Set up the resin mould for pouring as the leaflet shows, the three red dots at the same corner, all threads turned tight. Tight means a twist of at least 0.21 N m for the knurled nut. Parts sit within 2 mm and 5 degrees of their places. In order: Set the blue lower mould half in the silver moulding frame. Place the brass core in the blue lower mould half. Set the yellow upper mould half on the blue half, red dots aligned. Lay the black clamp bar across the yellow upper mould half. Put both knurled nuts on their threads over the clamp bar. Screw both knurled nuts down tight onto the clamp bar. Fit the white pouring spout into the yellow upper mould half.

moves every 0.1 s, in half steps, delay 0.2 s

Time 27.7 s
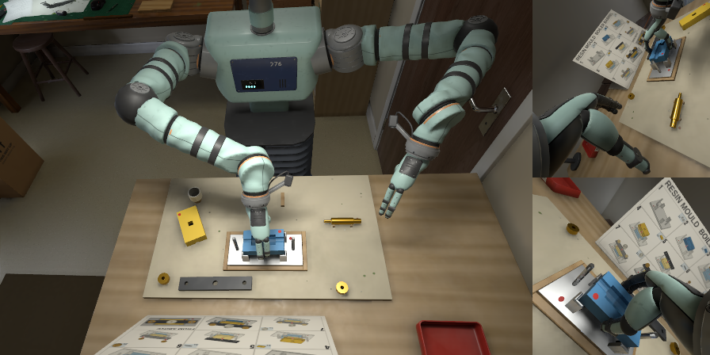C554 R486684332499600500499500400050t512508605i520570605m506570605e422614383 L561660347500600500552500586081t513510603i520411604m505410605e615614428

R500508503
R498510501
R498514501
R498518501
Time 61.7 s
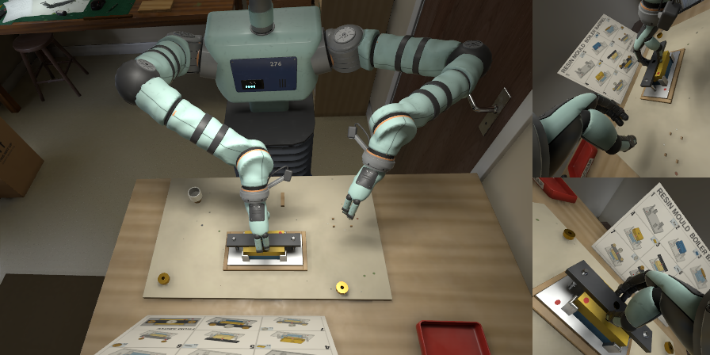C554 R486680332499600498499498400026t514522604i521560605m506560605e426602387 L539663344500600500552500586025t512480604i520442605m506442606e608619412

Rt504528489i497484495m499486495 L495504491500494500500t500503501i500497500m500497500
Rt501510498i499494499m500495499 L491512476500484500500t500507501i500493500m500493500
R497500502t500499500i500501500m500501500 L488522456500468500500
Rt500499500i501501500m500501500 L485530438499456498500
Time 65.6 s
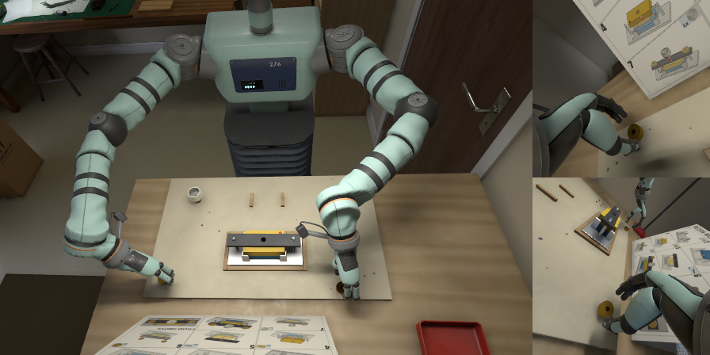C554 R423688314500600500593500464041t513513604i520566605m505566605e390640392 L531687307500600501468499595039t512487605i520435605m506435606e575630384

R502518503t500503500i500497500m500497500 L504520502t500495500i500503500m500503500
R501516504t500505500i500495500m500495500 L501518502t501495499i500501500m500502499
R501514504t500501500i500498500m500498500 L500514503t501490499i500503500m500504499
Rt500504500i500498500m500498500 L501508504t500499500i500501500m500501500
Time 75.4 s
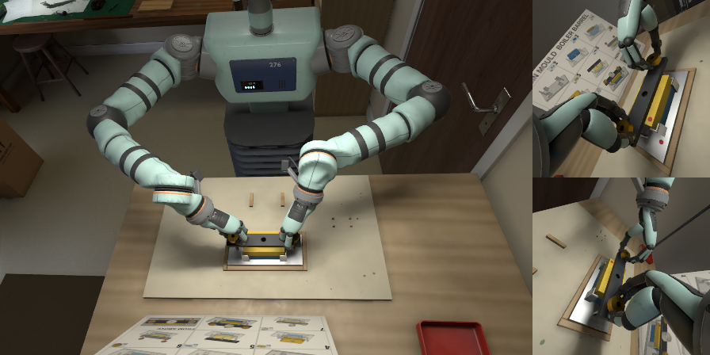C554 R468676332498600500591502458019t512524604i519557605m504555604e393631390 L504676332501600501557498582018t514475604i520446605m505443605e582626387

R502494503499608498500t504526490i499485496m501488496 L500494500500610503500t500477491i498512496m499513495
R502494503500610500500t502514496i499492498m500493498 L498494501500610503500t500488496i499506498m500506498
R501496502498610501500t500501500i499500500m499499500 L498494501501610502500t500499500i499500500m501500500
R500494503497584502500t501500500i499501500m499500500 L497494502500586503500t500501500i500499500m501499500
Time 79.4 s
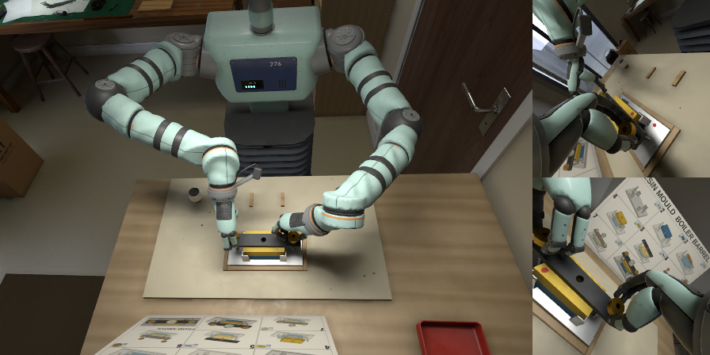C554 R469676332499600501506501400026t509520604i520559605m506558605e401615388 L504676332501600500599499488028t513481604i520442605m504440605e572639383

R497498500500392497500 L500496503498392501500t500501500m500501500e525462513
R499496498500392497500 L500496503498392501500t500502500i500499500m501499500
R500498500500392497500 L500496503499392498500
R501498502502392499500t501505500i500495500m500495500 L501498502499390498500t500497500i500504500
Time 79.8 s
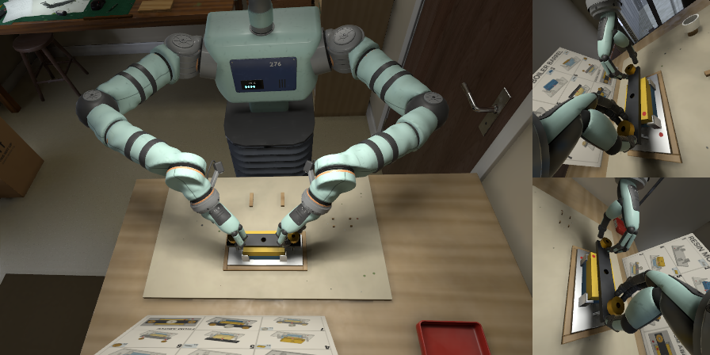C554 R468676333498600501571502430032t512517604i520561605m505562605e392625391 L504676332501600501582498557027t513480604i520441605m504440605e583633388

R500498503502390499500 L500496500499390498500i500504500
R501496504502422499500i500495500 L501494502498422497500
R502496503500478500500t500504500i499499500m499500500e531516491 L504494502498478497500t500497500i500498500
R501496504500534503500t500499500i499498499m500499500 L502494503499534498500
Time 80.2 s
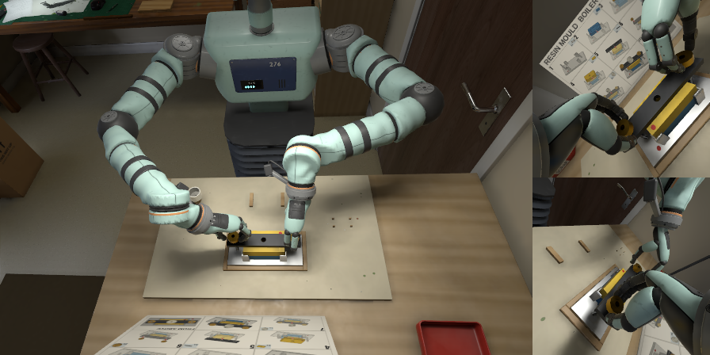C554 R468676332500600500599500516026t513520604i521559606m506558605e404635385 L504676332499600502502498600027t513480604i520442605m505438605e574623384

R499498506500578503500t501514496i498491497m500493497 L501496504500578500500t500498500
R501496504500602500500t503528489i498484495m500486494 L501496504500602500500t501489497i499508498m500506498
R500496503499608498500t505537481i498480493m499481491 L501496502498608501500t502475490i498516496m499514495
R500496503499608498500 L503496500498610501500t504466482i498521493m499519492
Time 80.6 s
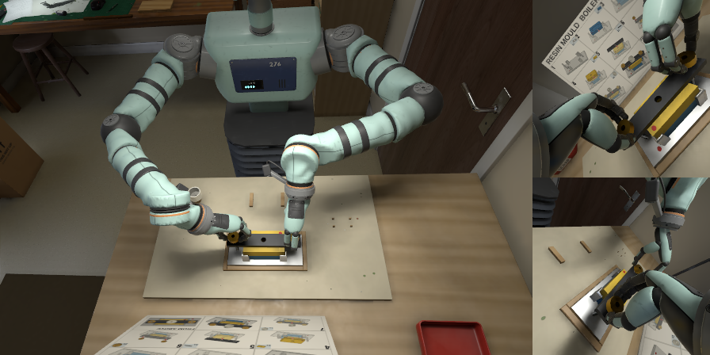C554 R468676332499600500600501498023t512522604i520557605m505557605e400636387 L504676332500600501520499598025t513477604i520440605m505439605e577625385

R501496504499608498500i497480493 L503496500498610501500i498517494
R502496503499608498500t508532485i496482494m499485494 L502496499500608503500t503466482i498516494m500518493
R504496502499610498500t509528488i495484495m500487495 L500496497500610503500t501467482m500517493
R504496502500610500500t505515496i497492498m500493498 L499496498501610502500t499482493i499508498m501508497
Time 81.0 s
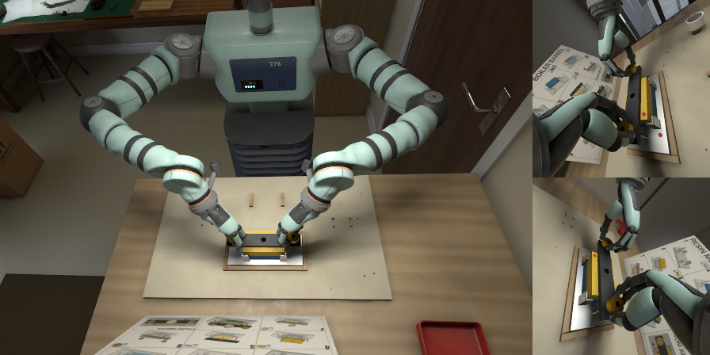C554 R468676332499600501566501425018t509525603i522555605m505555604e392626391 L504676333501600501586498552016t516473603i520447604m504442604e582634387

R501496502498610501500t500501500i501500500m501500500 L497496500501610502500t499500500i499500500m500499500
R501496502497580502500t500500499i501501500m500501500 L496496501500580503500t498501500i500499500m500498500
R501496502498524501500t500500499i501502499m500501499 L494496502498524501500t498501500i500499500m500497500
R501496502500468500500t502500499i500503499m500502499e477512506 L495496504499468498500i500498500m500497500
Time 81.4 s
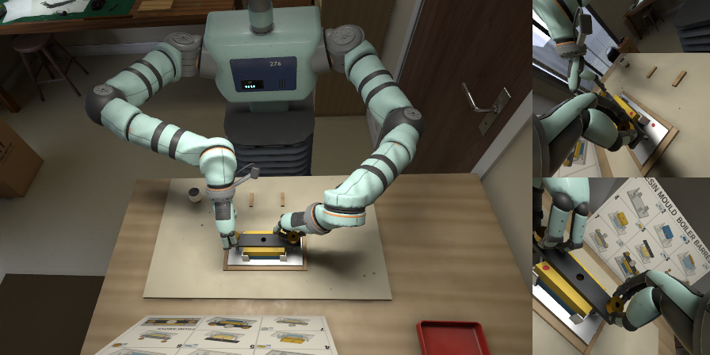C554 R468676332500600501489501401020t509523604i522556605m505555605e404617387 L505676332501600501596500471018t518475604i521446605m504443604e567639382

R500496503500422500500t502499500i501503500m500502500 L497498502500422497500t497500499i500498500
R500496503500398500500t501498500i501503500m500504500 L498498501499398498500m500499500
R497498502500392500500 L498498504498394501500m500502500
R496498501499390498500i500501500m500501500 L498496504498392501500
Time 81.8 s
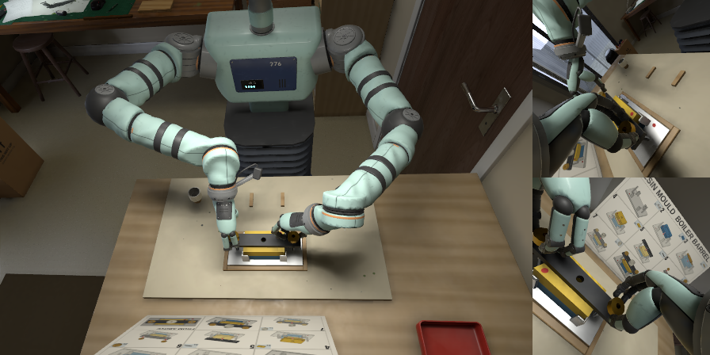C554 R469676332500600501506501400025t509520603i522558605m505558604e400618388 L504676332501600501599499489025t517479604i520444605m504439604e571639383

R497496500500392497500t501498500i499501500m500499500 L500496503498392501500
R497496500500392497500t502499501i498501501m500500501 L500496503498394501500t500498500
R500498500500392497500t503499501i498501501 L500496503500392500500t500499500
R501498502502392499500t503504501i498496501m500496501 L501496502500390500500t497499502i499503501m501498501e452452481
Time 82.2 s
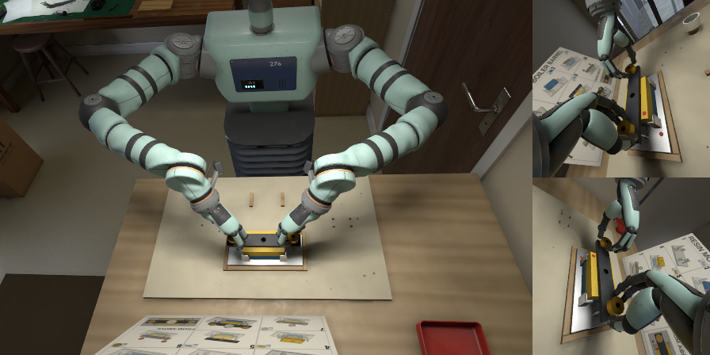C554 R468676333498600500578502437029t509519603i523560605m505560604e392628391 L504676332501600501575499566024t515478603i521443605m504441604e583632388

R502498503502390499500i499494500 L501496502499390498500i499499501
R504496505502420499500t501504500i499494500m500495500 L501494502499422498500t498498501
R504496505500478500500t501500500i499497499m500499499 L504494502499478498500t501488496i499508498m500507498
R501496504500534503500t501510498i499493498m500495498 L502496503499532498500t503475489i498515495m500513495
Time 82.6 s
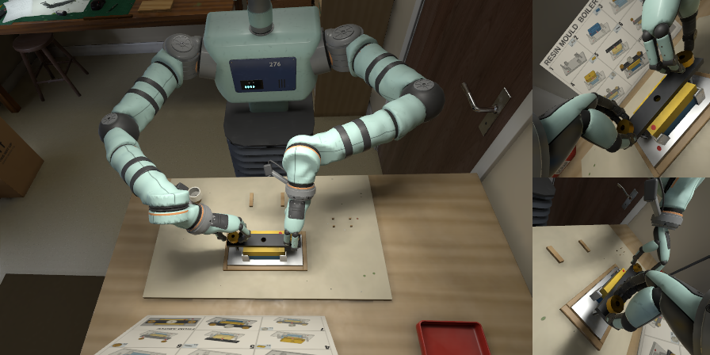C554 R468676332499600500600501505027t512520604i521559606m505559606e404637385 L504676332499600502512499599024t514477604i521443606m504439605e574621384

R498496504501578502500t502523492i498488496m500490496e439486523 L501498504499578498500t502476490
R500496503500602500500t504533485i498483494m500485493 L501496504500602500500t502475489i498515495m500512496
R500496503498610501500i497483494 L500496503500610500500t502473487i498517494m500513495
R501496504499610498500t505531486i497482494m499485493 L501496502501610502500t502472487i498518494m500514495
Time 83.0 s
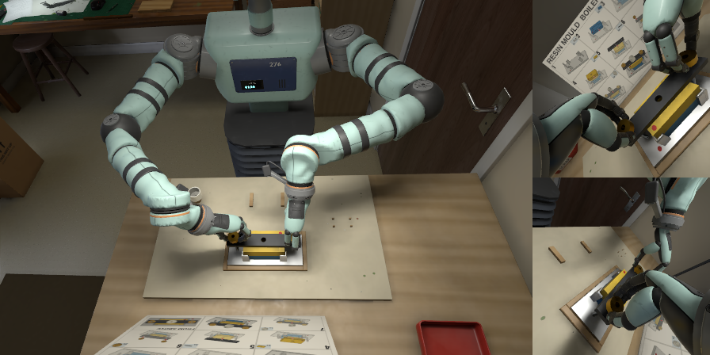C554 R468676332499600500600501499021t512523604i520557605m505556605e400635387 L504676332500600501519499598019t514474604i520443605m505441604e577623385

R501496504499608498500t505528488i497484495m499486494 L500496500500608503500t502473487i498515495
R501496504499610498500t506525490i498486496m499487495 L499496498500610503500t502475488i497513495m500513495
R502496503499610498500t506522492i498488496m499490496 L500494500501610502500t502476490i497510496m500510496
R501496502499610498500t503511497i499494498m499494498 L497494500501610502500t500487496i499505498m500505498
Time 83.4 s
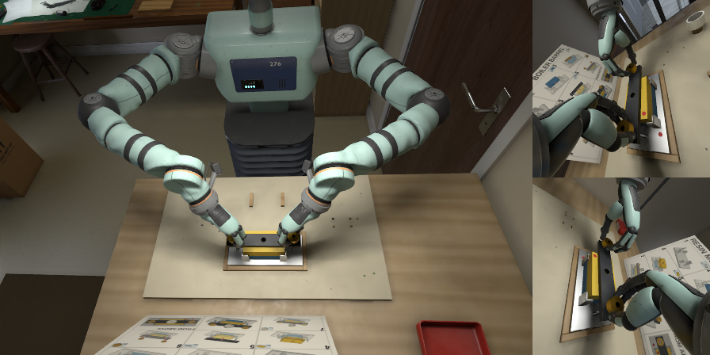C554 R468676332498600501566502425019t510524604i520556605m505555604e392624391 L504676333501600501586499552018t513475604i521446605m505442604e582633387

R501496502498610501500t500501500i499500500m500499500 L496496501501610502500t499500500i501501500m501500500
R501494502497584502500t499500500i500501500m501501500 L495494504500584503500t498500500i501500500m500498500
R500494503497542502500t500499500i500502500m501502500 L495494504500540503500t498500500i500499500m500497500
R500496503498512501500t501499500i500503500m500502500 L495496504500512500500t498500499i500498500m500497500
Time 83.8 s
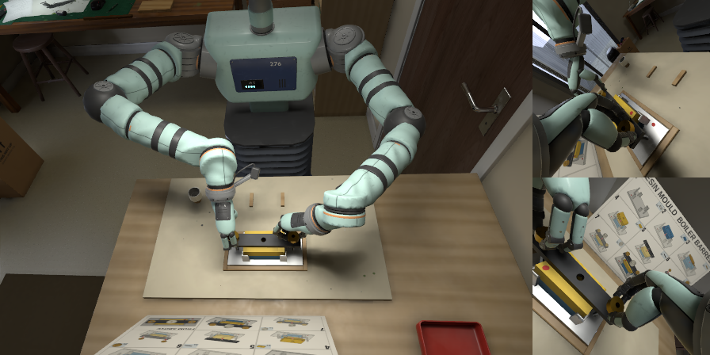C554 R468676332500600501499501400021t510523604i520556605m505555605e404614387 L505676332501600501598499481019t515476604i520445605m504443604e567639382

Rt502498500i500503500m500502500 Lt498501499i500497500m500497500
Rt503496500i500503500m500504500 Lt498501499i500497500
R498496501 Lt497501499m500500501
Rt502498500m500502500 Lm500502500
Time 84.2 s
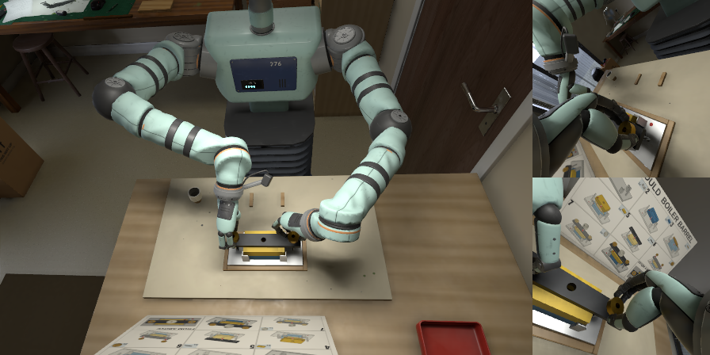C554 R468676332499600500471500404026t509520604i520559605m506558605e409612386 L504676332499600501589501454025t515480604i521444605m505440604e562638380

R498496501 Lt498499500
Lt498498500
Lm500501500
hold
Lt499497500
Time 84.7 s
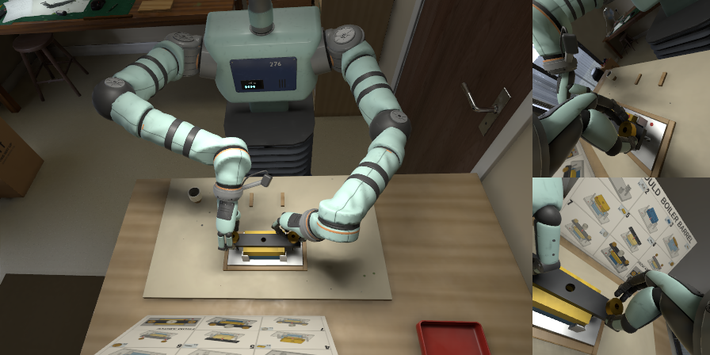C554 R468676332499600500471500404032t512517604i520561605m506561605e409612386 L504676332500600501589500454028t513482604i521441605m505441604e561638380

R500498503500498500500 L500496503500498500500
R500498503500490500500 L500496503500488500500t500497500
R500498503500474500500 L499498506499472498500
R498498504502440499500 L499498506499438498500t500497499
R499498506502406499500e431536519 L500496503500408500500
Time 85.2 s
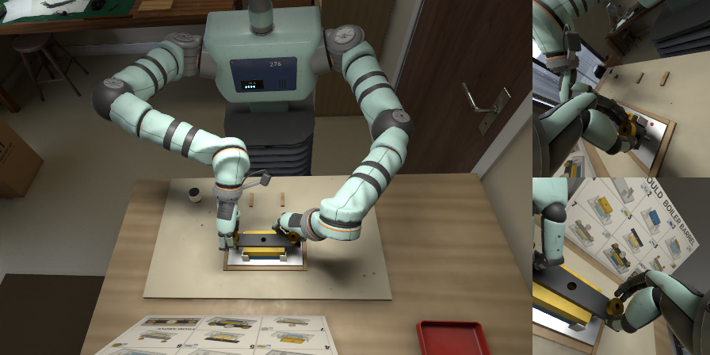C554 R468676332499600500475500403032t512517604i520561605m506561605e409612386 L504676332500600501591500458027t513481604i521441605m505441604e563638380

R498498504499394498500 L500496503500394500500e575476528
R497496502499392498500 L501496504498392501500t501498500
R497496502500390497500 L498496504498392501500t501499500
R499498498500390497500t501501500 L500498503498392501500t501501500
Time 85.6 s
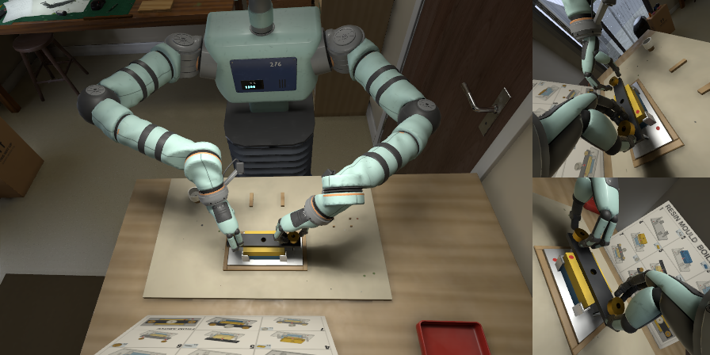C554 R468676333498600501545501411032t512517604i520561605m506561605e396619390 L505676332502600501595498530025t512479603i521441605m505441604e578636385

R499498498500392497500 L500498503498392501500
R501498502502392499500t501503500i500497500m500497500 L501496502500390500500t500500501i499502501m501499501
R502496503502390499500t500505500i500495500m500495500 L501496502500390500500t499498501i499504500
R502496503502400499500i500495500m500495500 L501496502497400500500i499500500
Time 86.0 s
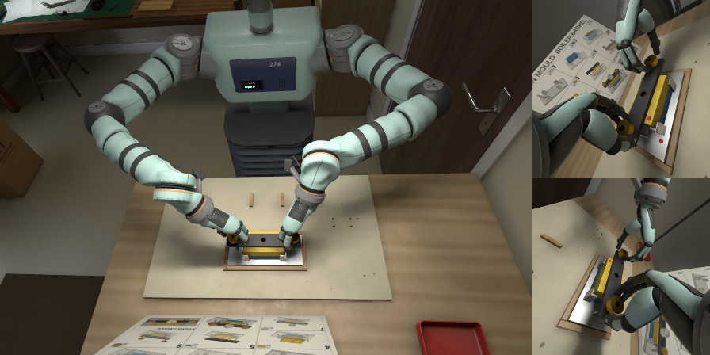C554 R468676332499600500593501464031t513518604i520561605m506561605e394630389 L504676333501600501552499585026t513479603i521441605m505439605e582625387

R502498503502448499500t500504500i499500500m500495500e558522483 Li499502500
R502498506500506500500t500499500i500498500m500499500 L502494503498506497500t501492498i499506499m499506498
R501498507500558503500t501514496i499491498m499493497 L501494504500558497500t502479493i498513497m499512496
R501496504500594503500t503529488i498484495m499487494 L501496504500592500500t504468485i497519493m499517493
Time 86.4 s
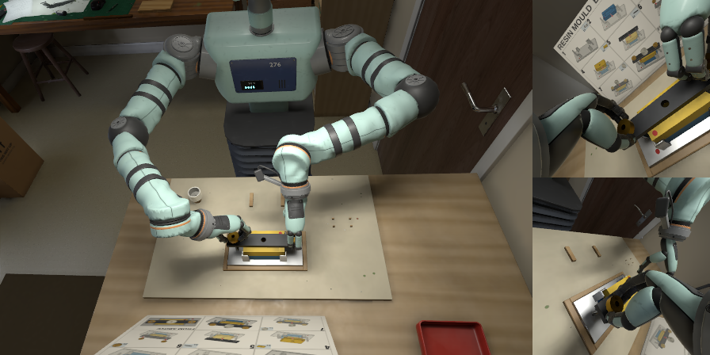C554 R468676332500600500597500526024t513521604i520559606m506557606e407637384 L504676332499600501492499600025t513478604i520442606m506439606e571618384

R500496503500608500500t505536482i497481493m499483492 L502496503498606501500t504466482i497521492m500518492
R500496503499610498500t505534484m500485493 L504496502498610501500i498521492m500519492
R500496503499608498500m500485493 L503496500500610500500t503469484
R502496503499608498500t504530486i498483494m500486494 L502496499501610502500t502471486i497518494m499518493
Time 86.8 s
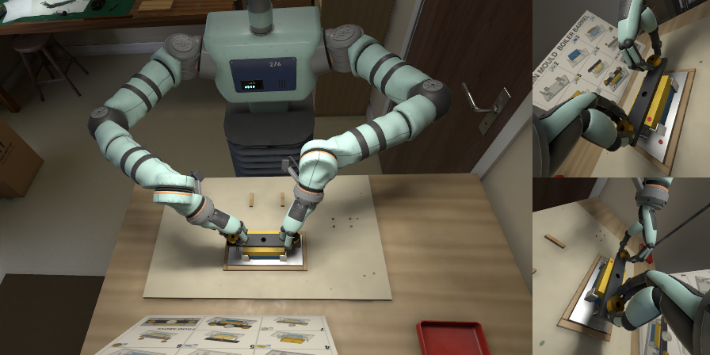C554 R468676332498600501590502457019t512524604i520556605m505555604e394634389 L504676333501600501557499582018t514473603i520444605m505441605e581625387

R502496503499608498500t504527489i498485495m499488495 L499496498500610503500t501475489i496513496m499515495
R501496502500608500500t503519494i499490497m499491497 L497496500500610503500t500482493i497508497m500510497
R501496502498608501500t502507498i499497499m500497499 L498496501501610502500t500493498i500503499m501502499
R501496502497600502500t501500500i499501500m501500500 L496496501500600503500t500499500i501500500m501499500
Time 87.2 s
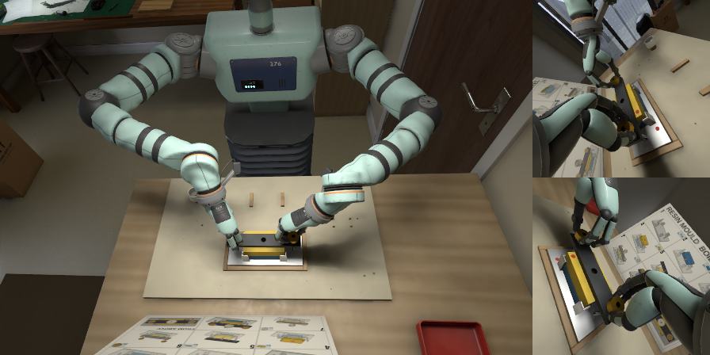C554 R468676333500600501529501404019t511524604i520556605m505555605e394622390 L505676332501600500599499513017t514474604i521447605m504442605e579635386

Rt501499500i499502500m501501500 Lt500500499i501499500m501498500e436512484
R500494503500494503500t501500500i500503500m500502500 L495496504500496500500t499499499i501498500m500497500
R500496503501442502500t502500500i500503500m500503500 L497498505500444497500t498499499i501498499m500496500
R500498503502408499500t501498499i500504500m500504499 L498498504499408498500t498503500i500495500m500495500
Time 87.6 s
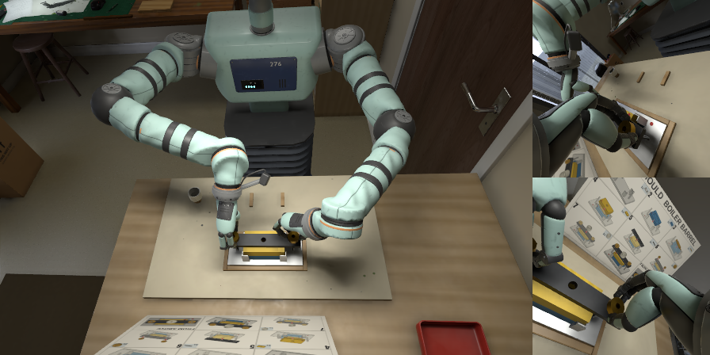C554 R469676332500600500478500403024t511520604i520557605m506557605e407615386 L505676332500600500592500461023t516478604i522445605m505441605e564639381

R497498502500394500500t501497499i500502500 L498496504500394500500t499504500i499495500m500497500
R497498502500390500500m500501500 L500494503498392501500t499504500m500500501
R497496502500390497500t500498500 L500496503498392501500i498498500m500503500
R497496500500390497500t500499501m500500501 L500496503498392501500t500501500
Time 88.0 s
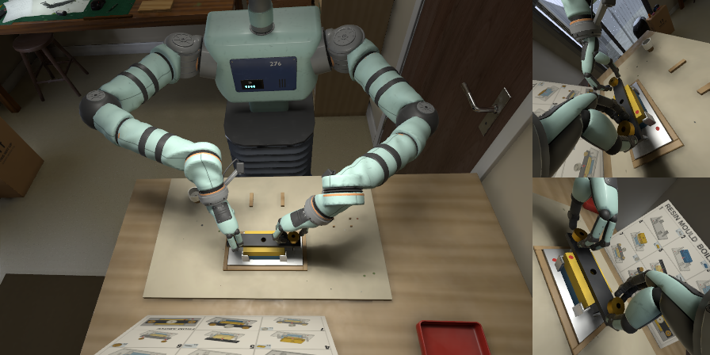C554 R469676333498600501545501411030t512518603i520561605m506561604e395622390 L504676332502600501596498529030t513481604i522440605m505436605e578638386

R499498498500390497500t500500501 L500496503498392501500
R500498500500390497500t500502501i500498500m500498500 L498496501500390500500t500498500i500502500m500502500
R501498502502390499500t500505500i500496500m500495500 L500498500499390498500t500496500i500504500m501500500
R502498503502400499500i500496500 L501496502498400497500m501500500
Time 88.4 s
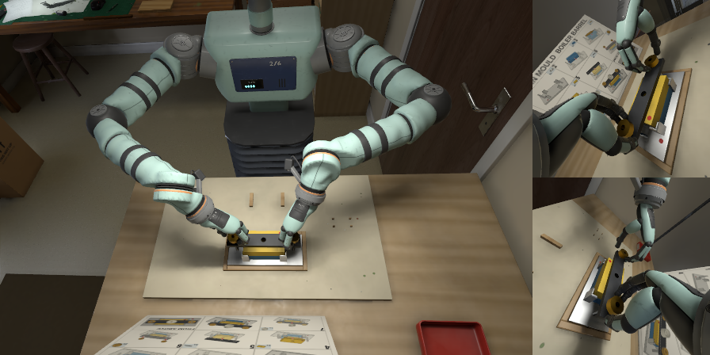C554 R468676332499600500596501474031t512517604i520561605m506561605e394633389 L504676333500600501543499590032t513483604i520439605m505438605e582628387

Rt500505500i500501500m500495500 Lt500497500i500499500m500499500
R502496506500506500500t500504500m500501500 L501494504499506498500t500497500m499500500
R499494506500558503500t501513496i499492498m499494497 L499494506500558500500
R499496506500594503500t503527489i498484496m499487494e428478528 L501496504500594500500t500497500
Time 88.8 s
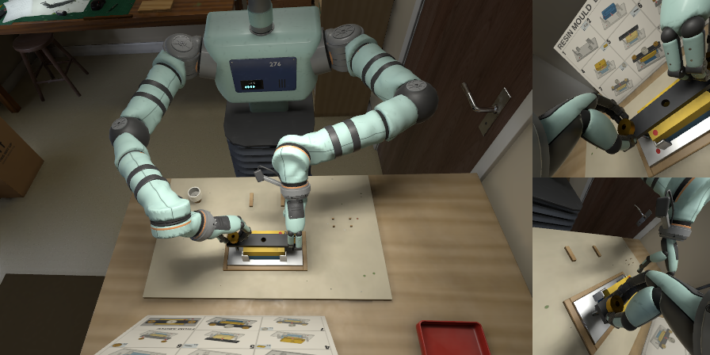C554 R468676332500600500596500528024t512521604i520559605m506556605e407638384 L504676332500600501490499599027t513479604i521441605m506438605e571621384

R501496504500608500500t506536481i498480493m499480490 L502498503500608500500i499502500m500502500
R501496504499610498500t507534483m499482492 L503496500500610500500t501486496i499508498m500509497
R501494504499608498500i497481493 L502496499500608503500t503473489i498515496m500516494
R504494505499608498500t508531486i497483494m500485494 L503496500500608503500t504466482i498518494m500518492
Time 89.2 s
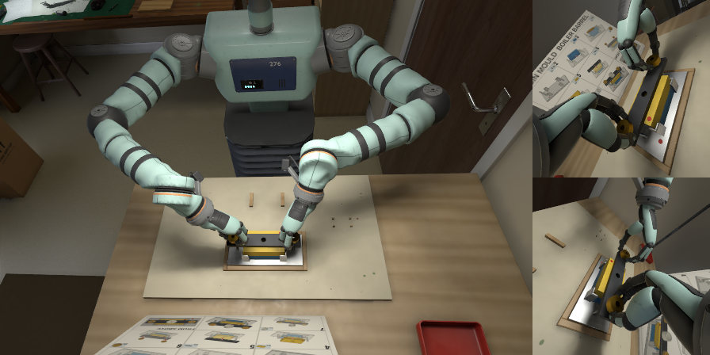C554 R468676332498600501591502458018t509525603i521556605m505554604e395633389 L504676333502600501557498582024t513476604i520441605m505439605e581628387

R504496505499610498500t508526489i497485496m502489496 L502496499500610503500i498514495
R504496502497610500500t506519493i498490497m501493497 L499496498500610503500t501473488i498512497m499514495
R505496503498610501500t502507498i499497499m499497498 L497496500501610502500t499491497i499504499m499504499
R504496502498600501500t500501500i500501500m499500500 L496496501501602502500t498501500i500499500m500499500
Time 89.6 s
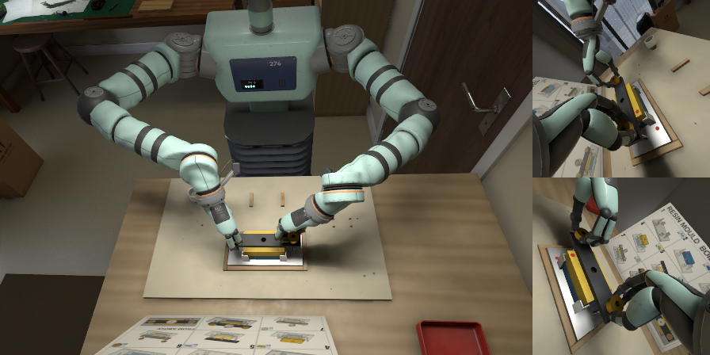C554 R468676332500600501530501404018t510525604i521556605m504553604e394620390 L505676332501600500599499513017t517473603i520445604m506442604e579637386

Rt500499500i500501500m499500500 Lt498501500i500498500m501497500
R501494502498494501500t501500500i500502500m499501500 L495496504500496500500t497501500i500498500m501497500
R502496503500444500500t502500500i500503500m499502500 L497496505500442500500i500498500m500497500
R501498502500408500500t502496500i500505500m500505500e435536518 L498498504500406500500i500499500m500499500
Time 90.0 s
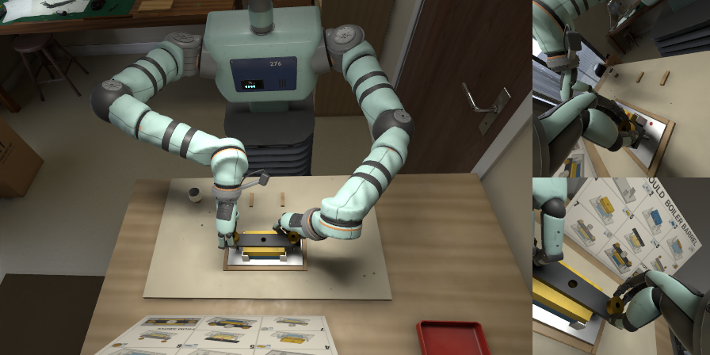C554 R468676332500600501478501402022t508521604i521557605m503554605e407614386 L505676332500600500592500461022t518477604i520444604m505441604e564639381

R498496501499394498500t503495500i500503500m501506500 L500498503500394500500m500501500e575478528
R497496502499390498500t504496500i499501500m503505500 L500496503498394501500
R497496502500390497500t503499500m503502500 L498494504498392501500t500498499
R497498500500392497500 L498496504498392501500
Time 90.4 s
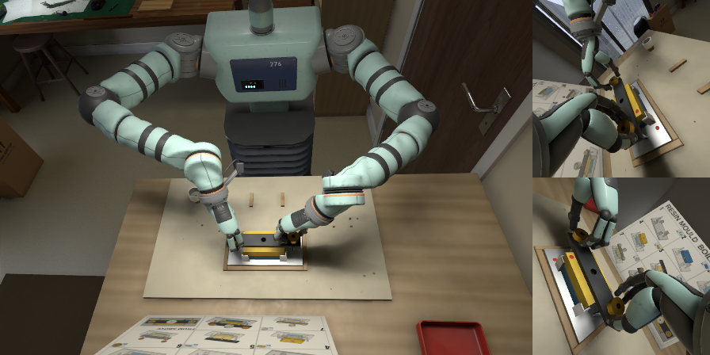C554 R469676333498600501545501411031t511518604i521561605m503560605e396620390 L505676332501600501595498530024t515478604i520442605m505440604e578637386

R499498498500392497500 L498496501500392500500i500501500
R503498500502392499500t500502500i500498500m500498500 L500498500500392500500t497501501i500500501m500499501
R501498502502392499500t500504500i500496500m500496500 L501496502499392498500t498497500i500501500m500502500
R502498503502400499500 L504494502499400498500t500481494i499509498m500510497
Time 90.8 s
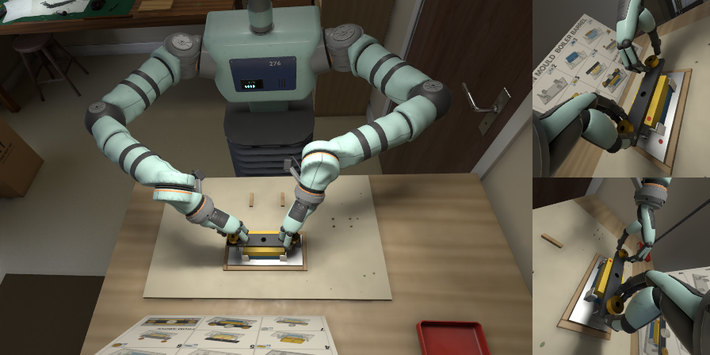C554 R468676332499600500596501474031t513517604i520561605m505561605e394631390 L504676333500600502543498590023t515477603i520442605m505439605e581626387

R504496505t500504500i500501500m500496500 Lt503468485i498517494m499517493
R502496506500506500500m500496500 L502496503498506497500t504469484i498517494m499517493
R502496506501558502500t500503500m500501500 L502494503499556498500t504469484
R501496504500594503500t501506499i500496499m500498499 L502494503502592499500t503468483i497517494m500517493
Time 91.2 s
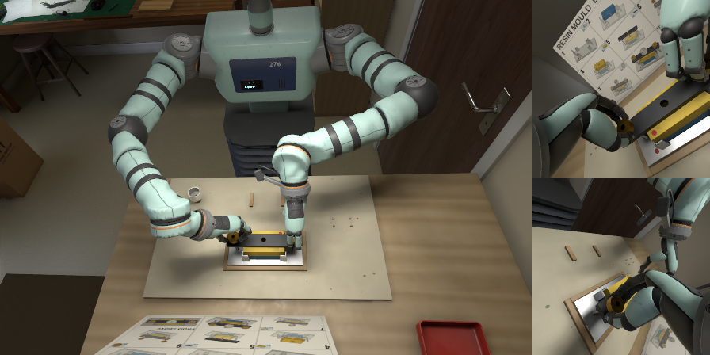C554 R468676332500600500597500526025t513521604i520560605m505557605e407636384 L504676332499600501492499600019t514474603i520443605m505441604e571619384

R500496503498606501500t502521493i499488497m500490496e437458529 L504496502500608500500
R501496504499610498500t505533485i498482495m499483493 L503496500498610501500t502471484
R501496504499610498500t506536482i498482494m499482492 L503494500498610501500t501472486i498514495m501516494
R502494503499608498500t507536482i497481494m499482492 L502494499500610503500t501473487i498513496m501515495
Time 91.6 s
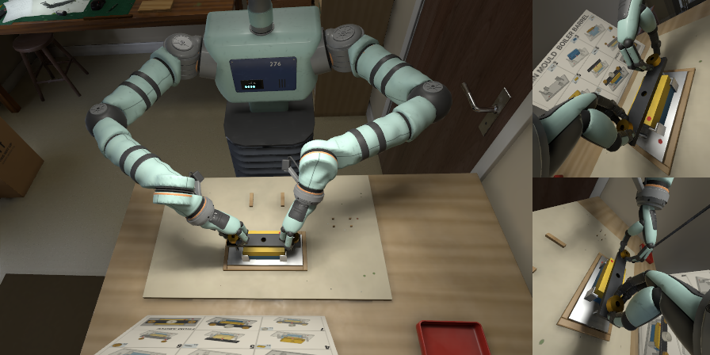C554 R468677332498600500591502458020t511524604i520557604m505556604e394631389 L504676333501600501557498582017t515472603i520444604m504441604e581626387

R504494505499608498500t508535482 L499494498501610502500t500475488m500514495
R504494502499610498500t506527489i498486496m500488495 L497494500501610502500t500480492i499509497m500510496
R503494500497610500500t502510498i500495499m501496499 L496496501500610503500t499493498i500503499m500503499
R503494500496602501500t500500499i501501500m501501500 L494494502501604504500t500499500i500499500m500499500
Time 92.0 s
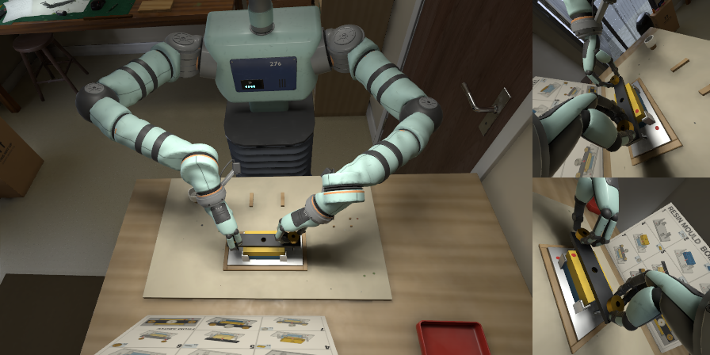C554 R468677333499600502530502405018t510525604i519557605m503553604e395618390 L505676332502600501599498513018t515474603i519444604m504442605e579635386

R503494500497564502500t501500500i501502500m501502500 L494494502500566503500t500500499i500498500m500498500
R501494502498522501500t501500499i500503499m500502499 Lt499500499i500497500m500497500
Rt502500500i500503500m500502500 L495496504500506500500t498500499i500497500m500496500
Rt502499500m500502500 Lt497500499
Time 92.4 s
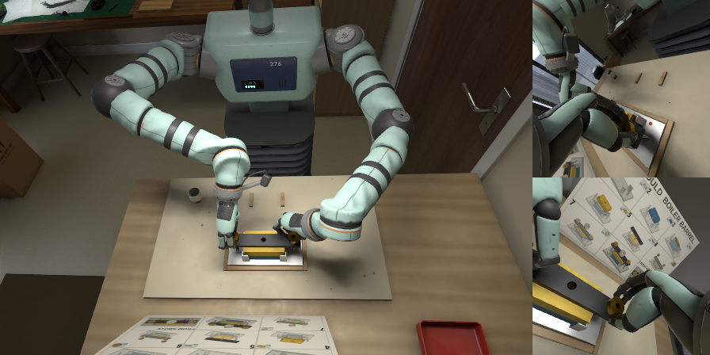C554 R468676332500600500472500404023t508521604i521557605m504556605e409611386 L505676332500600500590500455023t517477604i520443604m504441604e563638380

Ri501500500m500502500 Li500500501m501500500
Rt502500500i500499500 L498496504500498500500i500501500m500502500
R498496501500490500500 L498496504500488500500t497498500m500503500
R498496501500474500500t501501499 L497498502500472500500t497497500
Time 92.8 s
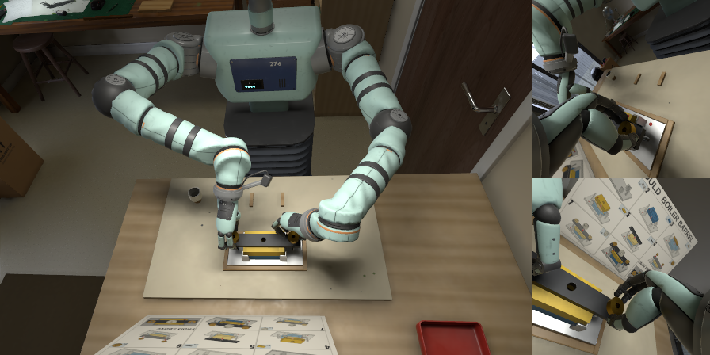C554 R468676332500600500471500404027t510520604i521559605m504558604e410611386 L504676332500600500589500455027t516479603i520441605m505438605e562638380

R498498501500440500500 L497496502500440500500
R500498503500406500500 L498496501500408500500t498496499
R497498502502394499500 L498498504498394501500t499496499
R495498504500392497500 L498496504498392501500t500496499
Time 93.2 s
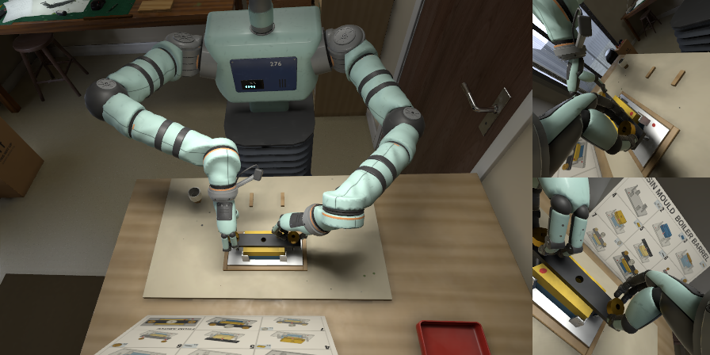C554 R469676332499600501505501400027t511519603i520559605m504559604e404613388 L504676332501600501599499489025t513479604i520442604m505440604e569638382

R497496502500390497500t499502500 L498496504498392501500t502496499
R497496500500390497500t499501500 L498496504498392501500t502496499
R499498498500392497500t500498501i500501500m501501500 L497496502500394500500
R500498500500392497500t502499502i500499501m502499501 L498496501500392500500t499502501i500500501m501499500
